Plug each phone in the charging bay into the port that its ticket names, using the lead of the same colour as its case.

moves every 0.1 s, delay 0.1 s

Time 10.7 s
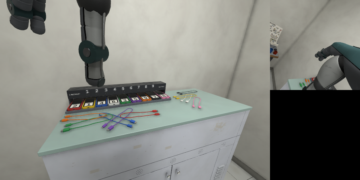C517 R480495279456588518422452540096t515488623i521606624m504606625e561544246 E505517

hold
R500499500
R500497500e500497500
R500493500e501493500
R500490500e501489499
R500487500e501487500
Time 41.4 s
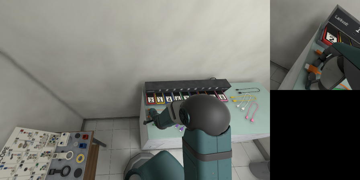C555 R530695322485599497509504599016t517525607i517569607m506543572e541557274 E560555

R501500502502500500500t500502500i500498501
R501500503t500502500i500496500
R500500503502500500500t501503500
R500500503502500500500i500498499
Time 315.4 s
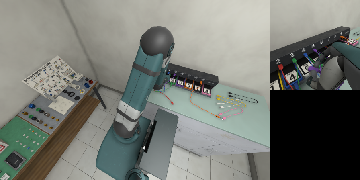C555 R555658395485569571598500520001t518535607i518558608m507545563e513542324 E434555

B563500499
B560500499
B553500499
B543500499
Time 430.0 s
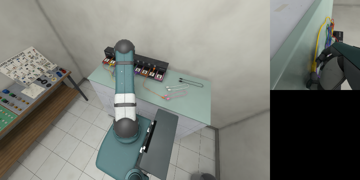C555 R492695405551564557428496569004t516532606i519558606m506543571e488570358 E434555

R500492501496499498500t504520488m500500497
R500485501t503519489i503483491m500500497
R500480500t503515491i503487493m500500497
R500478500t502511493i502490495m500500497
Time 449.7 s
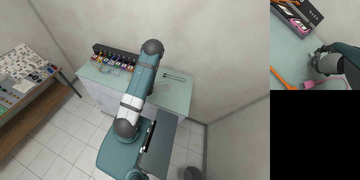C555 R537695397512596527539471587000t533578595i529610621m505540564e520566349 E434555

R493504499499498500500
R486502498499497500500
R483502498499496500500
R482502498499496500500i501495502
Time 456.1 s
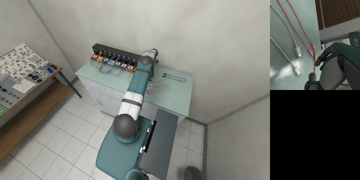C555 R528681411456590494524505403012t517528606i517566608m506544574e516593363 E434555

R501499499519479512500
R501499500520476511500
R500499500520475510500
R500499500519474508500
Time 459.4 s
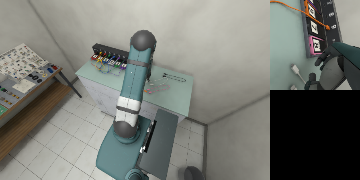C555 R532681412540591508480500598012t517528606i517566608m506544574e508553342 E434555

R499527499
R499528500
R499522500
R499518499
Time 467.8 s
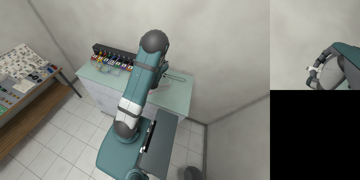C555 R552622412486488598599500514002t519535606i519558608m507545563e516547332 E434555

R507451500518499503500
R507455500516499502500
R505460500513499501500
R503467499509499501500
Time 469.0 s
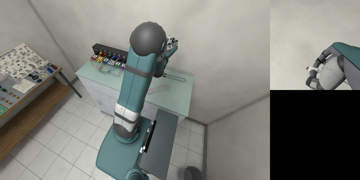C555 R555581412483454587598500519002t519534607i519558608m507545562e509537317 E434555

R500479500503499501500
R503479500503500500500
R516479501503502500500
R531480501503504501500
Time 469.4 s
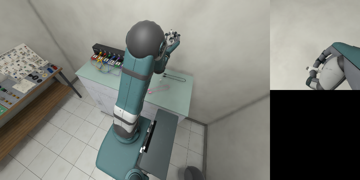C555 R557572412484450585598500519002t519534607i519558608m507545562e507535313 E434555

R539484501503505501500
R541488501502506500500t501510494
R541494500501506500500t501513493i502489493
R538497500500506500500t501515492i503487492
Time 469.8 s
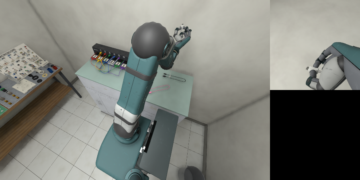C555 R574567413491447584599500511002t519534606i518558608m507545562e512537315 E434555

R525500499t501517490i503485490
R510500498500502500500t502519489i504483489
Rt501518489i503484489
Rt501514492i503487492m500500499
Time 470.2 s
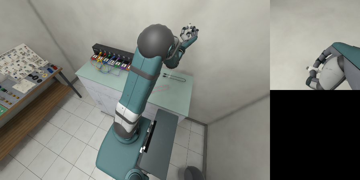C555 R580567413494447585600500507002t519535607i519558608m507545562e514538316 E434555

Rt500509495i501491495
R501500500
R501500500
R501500500m500500501
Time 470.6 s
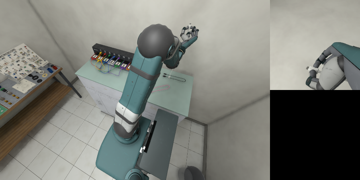C555 R580567413494447585600500507002t519534607i518558608m507545562e514538316 E434555

hold
hold
hold
hold
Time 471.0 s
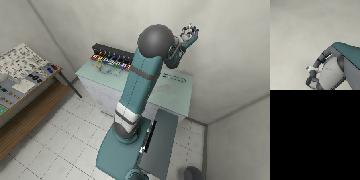C555 R580567413494447585600500507002t519534607i518558608m507545562e514538316 E434555

B501500500
B504500500
B509500500
B514500500
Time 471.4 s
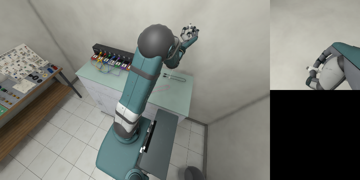C555 R580567413494447585600500507002t519534607i518558608m507545562e514538316 E434555

B519500500
B525500500
B530500500
B534500501
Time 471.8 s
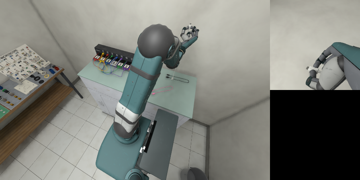C555 R580567413494447585600500507002t519534607i518558608m507545562e514538316 E434555

B538500501
B544500500
B548500500
B552500500
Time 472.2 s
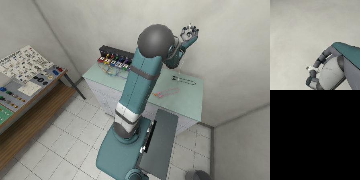C555 R580567413494447585600500507002t519534607i518558608m507545562e514538316 E434555

B555500501
B559500501
B562500501
B565500500
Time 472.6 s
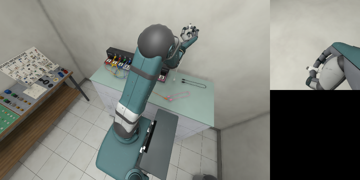C555 R580567413494447585600500507002t519534607i518558608m507545562e514538316 E434555

B567500500
B569500501
B572500501
B574500501
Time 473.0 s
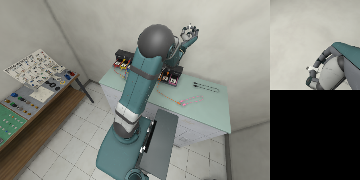C555 R580567413494447585600500507002t519534607i518558608m507545562e514538316 E434555

B575500500
B575500500
B576500501
B577500501
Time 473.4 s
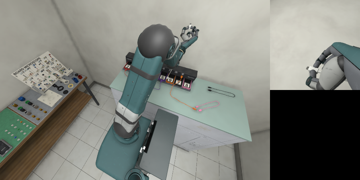C555 R580567413494447585600500507002t519534607i518558608m507545562e514538316 E434555

B577500501
B576500501
B575500501
B574500500
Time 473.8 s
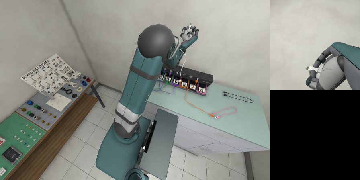C555 R580567413494447585600500507002t519534607i518558608m507545562e514538316 E434555

B572500500
B571500501
B569500501
B566500500
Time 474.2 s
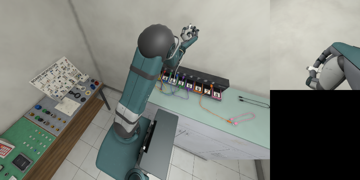C555 R580567413494447585600500507002t519534607i518558608m507545562e515538316 E434555

B563500500
B560500501
Rt499509495 B557500501
B553500500
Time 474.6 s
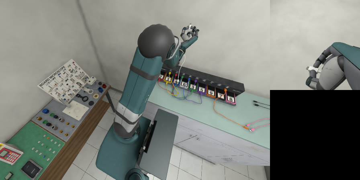C555 R580567413494447585600500507002t519534607i518558608m507545562e515538316 E434555

B549500500
B545500500
B541500501
B536500501
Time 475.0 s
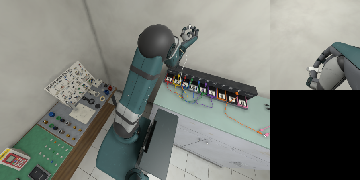C555 R580567413494447585600500507002t518534606i518558608m507545562e515538316 E434555

B532500500
B527500500
B522500500
B517500500
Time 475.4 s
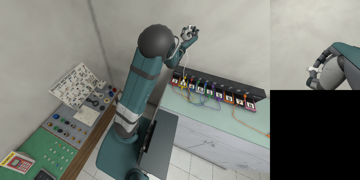C555 R580567413494447585600500507002t518534606i518558608m507545562e515538316 E434555

B512500500
B506500500
B502500498
B501500491
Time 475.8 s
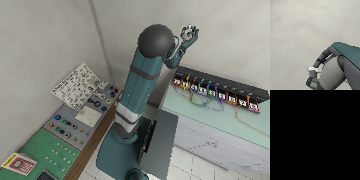C555 R580567413494447585600500507002t518534606i518558608m507545562e515538316 E434555

B503500480
B505500469
R499500500 B507500458
B509500449
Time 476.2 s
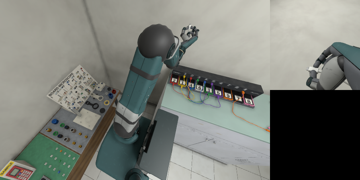C555 R580567413494447585600500507002t518534606i518558608m507545562e515538316 E434555

R501500499 B511500440
B512499433
R500499500 B513499427
B513499424
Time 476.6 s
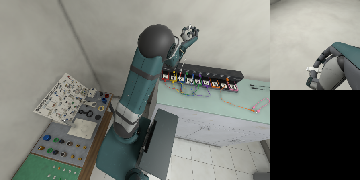C555 R581567412494447585600500507002t518534606i518558608m507545562e515538316 E434555

R501500500 B514499421
B514499419
B515499419
B514499421
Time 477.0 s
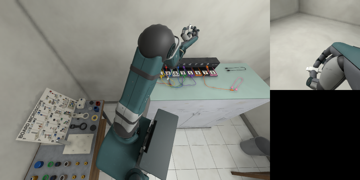C555 R581567413494447585600500507002t518534606i518558608m507545562e515538316 E434555

B513499425
B512499430
B512499436
B510499444
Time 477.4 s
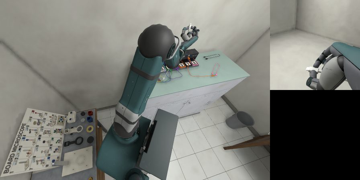C555 R581567413494447585600500507002t518534606i518558608m507545562e514538316 E434555

B508500453
B507500462
R501500500 B505500473
R499500500 B503500484
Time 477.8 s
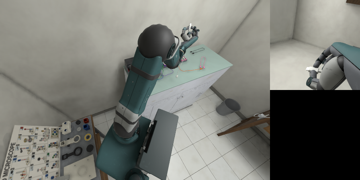C555 R581567413494447585600500507002t518534606i518558608m507545562e515538316 E434555

R498500500
hold
hold
B500500500
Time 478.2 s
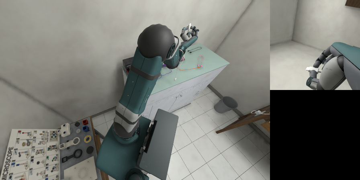C555 R580567413494447585600500507002t518534606i518558608m507545562e514538316 E434555

hold
R507500505
R516500513500501500500
R527501522
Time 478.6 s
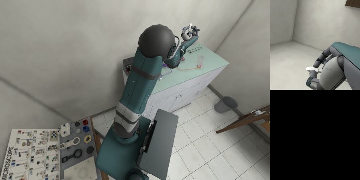C555 R583566415494447585600500507002t518534606i518558608m507545562e516540318 E434555

R535501527500502500500
R539500529500502500500t501512494i503489493
R540500529499502500500t501514493i503487492
R540500529499502501500t501516491i502485490
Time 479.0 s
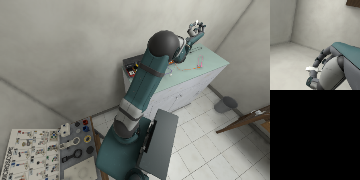C555 R598567428496447585600499504002t518535606i522557608m507545562e525548327 E434555

R541500529500502501500t502518490i501484489
R541500529t503520487i504482487
R541501529499502500500
R541501528499502500500
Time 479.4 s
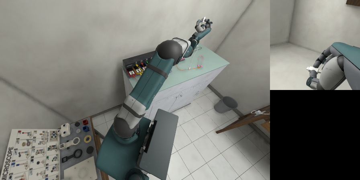C555 R615567441498447585600500502002t518535607i518557607m507545562e534562336 E434555

R541500528
R536500524500501501500
R528501518
R516501508
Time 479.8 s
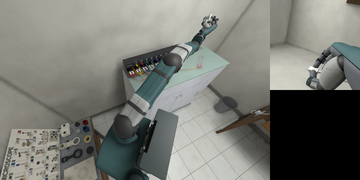C555 R629567452499447585600500501002t518535607i518557607m507545562e543582344 E434555

R506501501
R501501498t502518489i504484489
R500503498t501514492i503487492m500500499
R500503499t500510495i502491495
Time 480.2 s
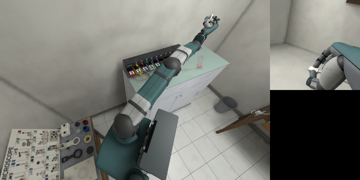C555 R630568452500447585600500500002t518534607i518557608m507545562e544585345 E434555

R500503499t500509495
R499503499
R498503499m500500501
R498503500
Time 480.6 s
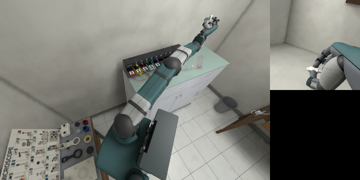C555 R630569452500447585600500500002t518534607i519557608m507545562e544584344 E434555

R498503500
R498504499
R498504499
R498504499
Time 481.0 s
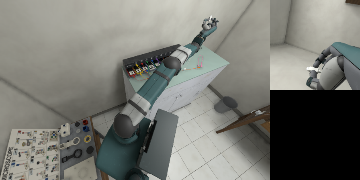C555 R629571452500447585600500500002t518534607i519557608m506545563e543584344 E434555

R498505499
R497506499
R496508499
R496509499
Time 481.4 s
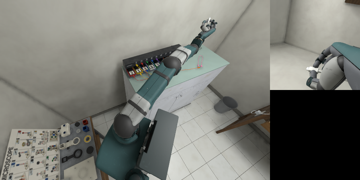C555 R628574451500447585600500501002t518534607i519557608m506545563e543583344 E434555

R495511498
R489513495499500500500
R480513491497500500500
R470516486496500500500t502511494
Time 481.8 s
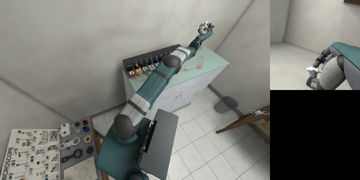C555 R624579449499449586600500501002t518534607i519557608m506545563e541578343 E434555

R462520482495499500500t502513493i502488493
R458523481494499500500t502515491i502486491
R458524481493499499500t502517490i502485490
R460530485491499499500t502519488i502483488
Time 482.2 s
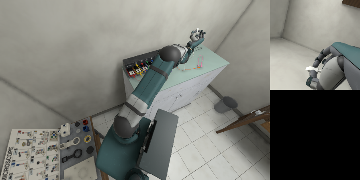C555 R608589441499456590600500502002t518535607i520557608m506545563e534564338 E434555

R464535490488499499500t502520487i502482487
R468541496485500499500
R473545499482500499500
R475546501481499499500
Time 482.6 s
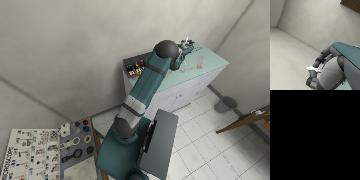C555 R595606438498476597600500502002t519535607i519557608m506545563e530559337 E434555

R475546501482498499500
R475546501482498498500
R476546501481497498500t502518489i503484489
R475546501481497498500t502515491i502487491
